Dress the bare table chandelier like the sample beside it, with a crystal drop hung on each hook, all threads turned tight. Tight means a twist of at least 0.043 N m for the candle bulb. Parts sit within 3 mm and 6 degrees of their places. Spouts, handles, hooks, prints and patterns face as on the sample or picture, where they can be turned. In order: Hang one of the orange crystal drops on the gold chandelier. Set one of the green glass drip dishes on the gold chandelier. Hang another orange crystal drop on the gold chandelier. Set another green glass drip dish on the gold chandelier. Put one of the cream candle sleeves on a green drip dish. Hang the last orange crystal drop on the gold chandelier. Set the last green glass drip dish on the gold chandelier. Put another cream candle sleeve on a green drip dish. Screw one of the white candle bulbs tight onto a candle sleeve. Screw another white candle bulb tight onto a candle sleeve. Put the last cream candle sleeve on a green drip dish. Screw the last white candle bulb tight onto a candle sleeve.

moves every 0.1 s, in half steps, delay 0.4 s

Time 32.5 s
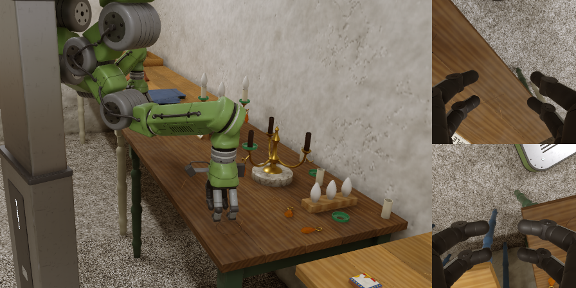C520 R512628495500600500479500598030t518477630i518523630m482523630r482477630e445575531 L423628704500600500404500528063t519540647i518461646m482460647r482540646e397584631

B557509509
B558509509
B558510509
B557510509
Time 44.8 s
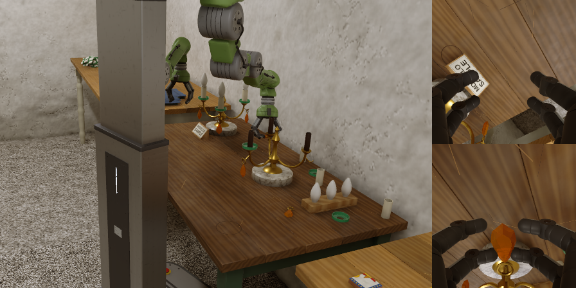C520 R559651702502596474600500506034t519474637i518524633m482515630r482485630e528562653 L459628765500600500402500520063t519540647i518461646m482460647r482540646e439583693

R500520492
R502522494
R502522492
R499518487
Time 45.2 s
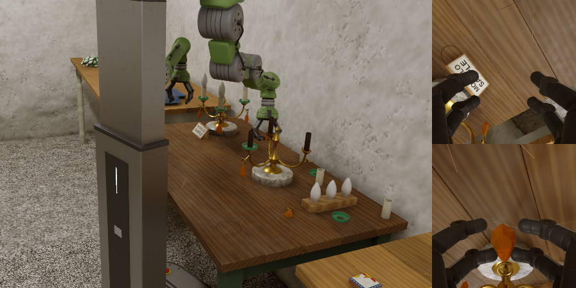C520 R559654700501596474600500506034t519474637i518524633m482515630r482485630e528566651 L459628765500600500402500520063t519540647i518461646m482460647r482540646e439583693

R500516484
R501514482
R499510481
R499508481
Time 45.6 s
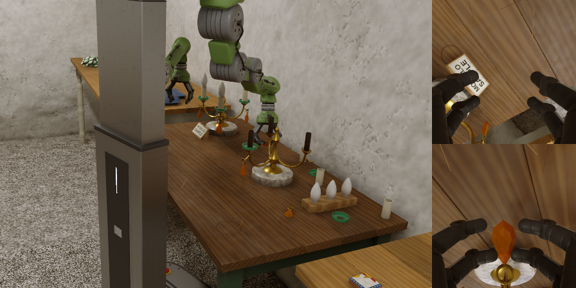C520 R560658698501596474600500506034t519474637i518524633m482515630r482485630e528568650 L459628765500600500402500520063t519540647i518461646m482460647r482540646e439583693

R500504484
R500502484t500500499i500502501
R500502484
R500502485
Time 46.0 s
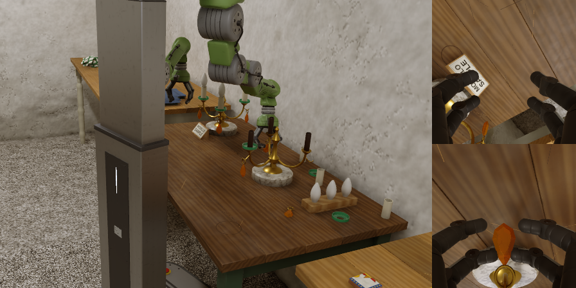C520 R560660695501596474600500506034t519474637i518524633m482513629r482487629e528570647 L459628765500600500402500520063t519540647i518461646m482460647r482540646e439583693

R500500492i500501502
Ri500500501
Ri500500501
R499500498t500500501i500498501
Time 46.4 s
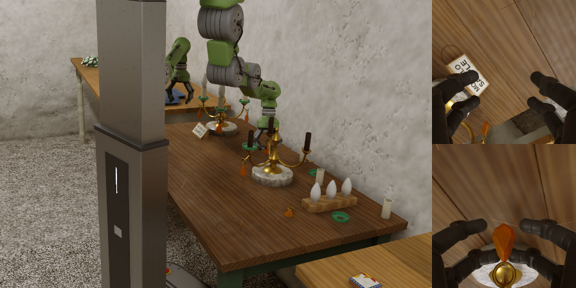C520 R560660692502597474600500506036t519474636i518525634m482511628r482489628e527571644 L459628765500600500402500520063t519540647i518461646m482460647r482540646e439583693

R500498494t500499501i500498501
R501496490i500498501e496508486
R500496492i500498501e496514486
R500500492500500500500e496512491
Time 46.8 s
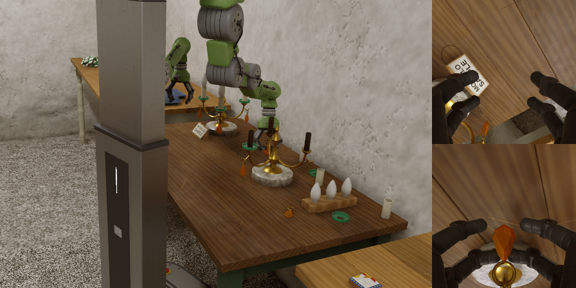C520 R560660691501596474600500506036t519474636i518526635m482511628r482489628e527571644 L459628765500600500402500520063t519540647i518461646m482460647r482540646e439583693

Ri500499501
Ri500500501
R498500499
Ri500501501
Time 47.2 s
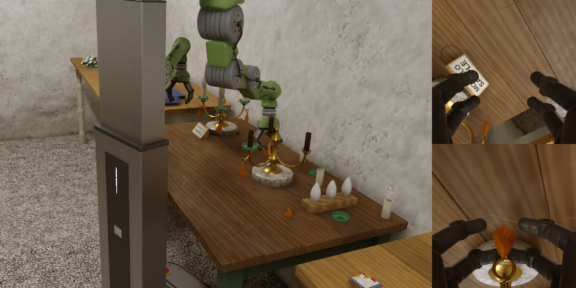C520 R561660690502597474600500506034t519473637i518523636m482511628r482489628e526573642 L459628765500600500402500520063t519540647i518461646m482460647r482540646e439583693

Ri500501501
Ri500501501
Ri500501501
Ri500501501
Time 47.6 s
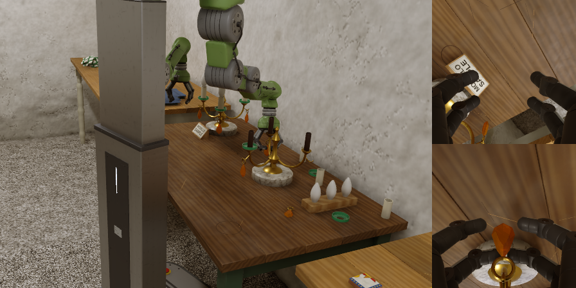C520 R560660690502597474600500506035t519473637i518524637m482511628r482489628e526574642 L459628765500600500402500520063t519540647i518461646m482460647r482540646e439583693

Ri500501501
Ri500501501
Ri500501501
Ri500501501
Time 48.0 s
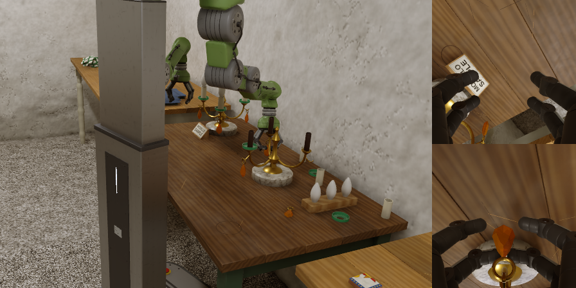C520 R560660690502597474600500506036t519473637i518525639m482511628r482489628e526574642 L459628765500600500402500520063t519540647i518461646m482460647r482540646e439583693

Rt500498502i500503502m500502502r500498502
Rt500489507i500513507m500515513r500486513
Rt500471511i500527508m500538520r500462520
Rt500464509i500538506m500550517r500451517
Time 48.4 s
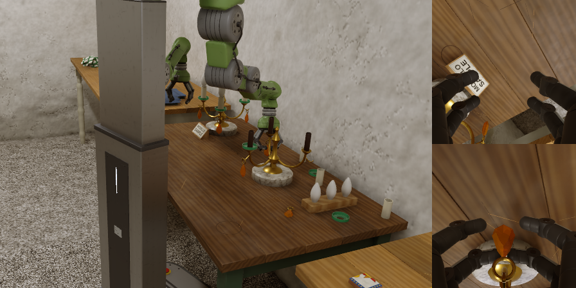C520 R560660690502597474600500506038t519473637i518527640m482511628r482489628e526574642 L459628765500600500402500520063t519540647i518461646m482460647r482540646e439583693

Rt500470503i500535500m500544506r500456506
Ri500522498
Rt500490498m500515497r500484497
hold
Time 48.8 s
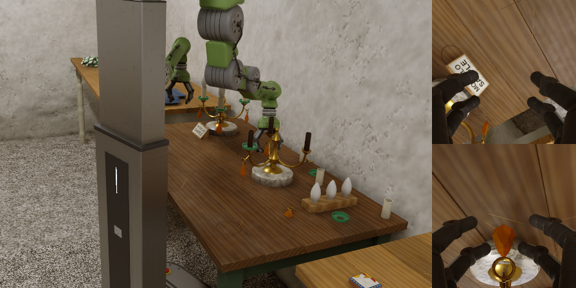C520 R560660690502597474600500506089t519446648i518552649m482544648r482456648e526574642 L459628765500600500402500520063t519540647i518461646m482460647r482540646e439583693

Rm500505499
R499494510t500509500i500496500m500495500r500505500
R499480533t500515500i500490500m500488500r500512500
R510458544502508499500i500489500m500488500r500512500
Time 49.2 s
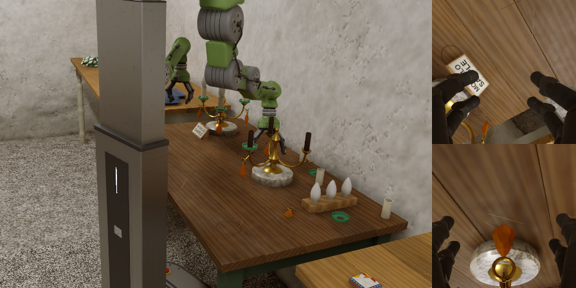C520 R560660690502597474600500506126t519427647i518574647m482572647r482427647e526574642 L459628765500600500402500520063t519540647i518461646m482460647r482540646e439583693

R540430536504520495500t500508499i500490499m500489499r500511499
R566408518504530493500t500504500i500490500m500489500r500511500
R579400499505538491500t500504500i500489500m500489500r500512500
R583402484505544489500t500504500i500489500m500495500r500505500
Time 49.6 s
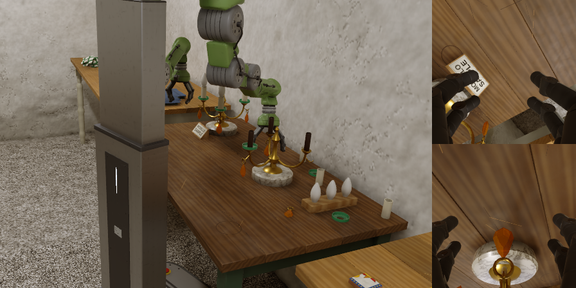C520 R561655696501597474600499504109t519440647i518565647m482562647r482437647e528570647 L459628765500600500402500520063t519540647i518461646m482460647r482540646e439583693

R583406471505548489500t500506500i500496500m500495500r500505500
R579412455505552489500t500506500i500496500
R571424432505554489500t500499501i500496500m500494500r500507500e524496457 Le500498500
R561440409505558489500t500497500i500500499m500499500r500501500
